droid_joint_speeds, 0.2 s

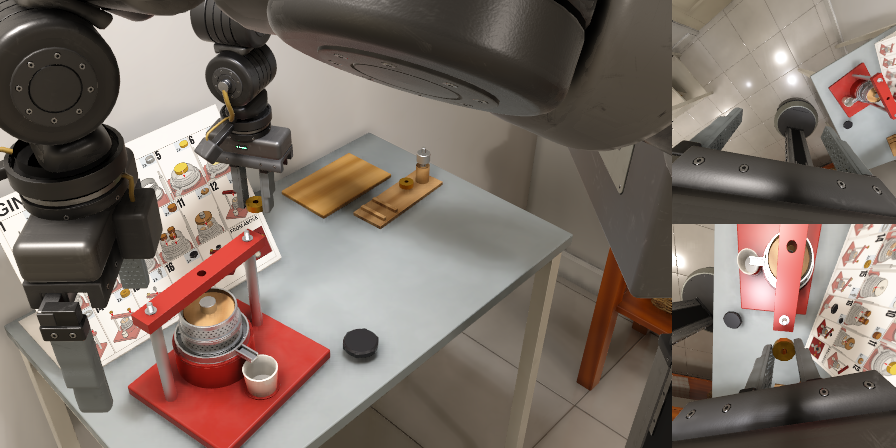R joints 91 31 -110 99 -71 -2 -95, 519 -241 251, 0 0 -100, 95 -31 0, 28. L joints 131 29 -127 95 -73 34 150, 547 284 517, 0 0 -100, 0 -100 0, 110. Torso joints 935. Base. Camera 375 672 909, 2 -79 -61, -100 -1 -2

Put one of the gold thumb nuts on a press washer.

[-0.04, -0.20, 0.02, -0.25, 0.02, 0.07, -0.10, 0.80, 0.00, 0.00, 0.00, 0.00, 0.00, 0.00, 0.00, 0.00, 0.000, 0.000, 0.000, 0.00]
